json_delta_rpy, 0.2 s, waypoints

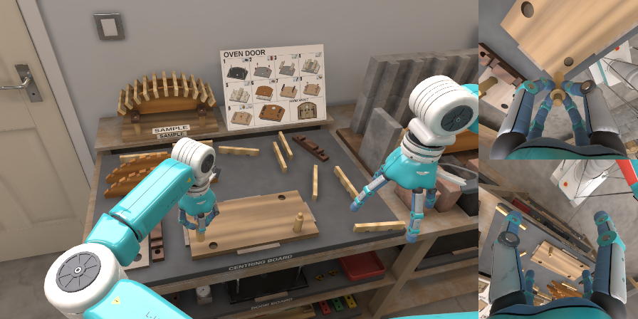R 353 22 1112, 0 0 -100, 0 100 0, 126, tips 0 -73 123, 72 0 123, 0 72 123, -72 0 123. L 475 398 927, 0 0 -100, 24 -97 0, 15, tips 0 15 123, 16 0 122, 0 -13 122, -13 0 122. Base. Camera -22 353 1551, 76 -8 -64, -8 -100 3

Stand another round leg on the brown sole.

{"left": {"position": {"x": 3.3, "y": -30.8, "z": -12.5}, "rotation": {"roll": -0.2, "pitch": -0.4, "yaw": -4.5}, "grip": 0.00, "thumb": {"thumb_x": 0.0, "thumb_y": -22.8, "thumb_z": -14.5}, "index": {"index_x": -29.9, "index_y": 1.0, "index_z": -22.9}, "middle": {"middle_x": 0.0, "middle_y": 29.0, "middle_z": -21.0}, "ring": {"ring_x": 29.0, "ring_y": 1.0, "ring_z": -21.0}}}
